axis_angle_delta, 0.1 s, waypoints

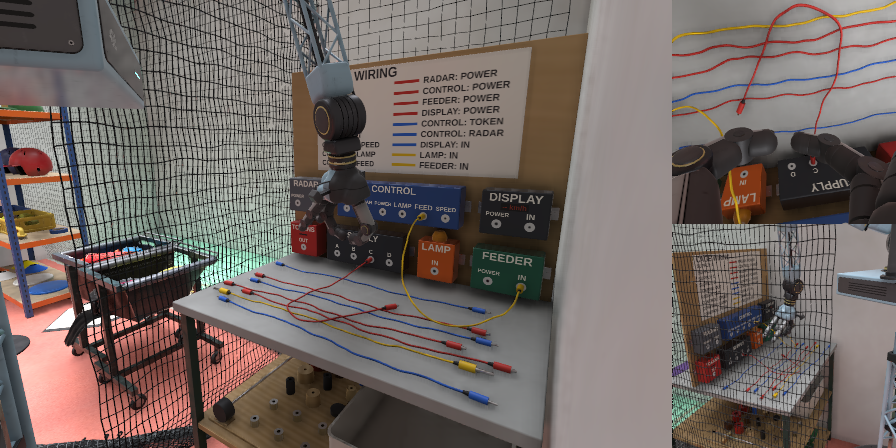R 564 252 171, 15 16 -98, -40 91 9, 13, tips 0 -19 158, 30 125 157, 0 17 160, -30 124 157. Base. Camera 228 -478 390, 38 90 -22, 92 -39 0

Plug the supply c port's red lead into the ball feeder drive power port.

position: 4.4 -3.2 -1.0; rotation: -0.24 0.29 -0.93 3.8; gripper: 1.3; thumb: 0.0 0.0 0.1; index: 0.0 0.1 0.0; middle: 0.0 0.1 -0.1; ring: 0.0 0.0 0.0
base: 0.0 0.0 0.0
